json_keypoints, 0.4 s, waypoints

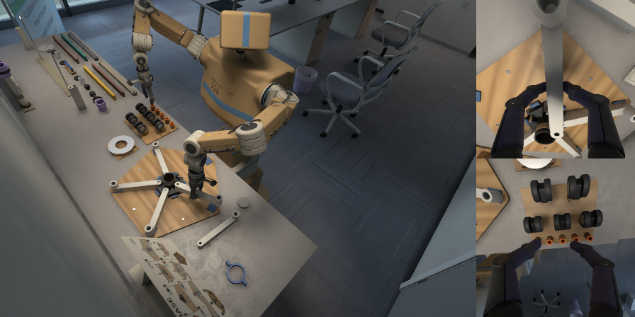R 301 -362 188, 0 0 -100, -13 -99 0, 47, tips 0 -32 146, 0 32 147. L 431 213 94, 0 1 -100, 90 44 0, 19, tips 0 17 145, 0 -18 146. Base. Camera 783 712 1067, -49 -42 -76, -72 69 9
{"right": {"points": [301.2, -361.4, 307.6, 305.6, -328.5, 187.5, 297.0, -395.0, 187.7], "thumb": [0.0, -31.9, 145.5], "index": [0.0, 31.8, 146.8]}, "left": {"points": [431.0, 212.2, 213.7, 448.1, 221.8, 93.8, 413.5, 204.7, 93.7], "thumb": [0.0, 17.0, 144.8], "index": [0.0, -18.3, 146.1]}, "base": [0.0, 0.0, 0.000]}

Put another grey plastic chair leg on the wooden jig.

{"right": {"points": [301.1, -361.3, 307.6, 305.5, -328.4, 187.5, 296.9, -395.0, 187.7], "thumb": [0.0, -32.3, 145.9], "index": [0.0, 31.7, 146.9]}, "left": {"points": [426.5, 186.5, 193.4, 438.0, 191.0, 73.4, 415.3, 183.2, 73.3], "thumb": [0.0, -16.2, 125.0], "index": [0.0, 29.2, 112.4]}}
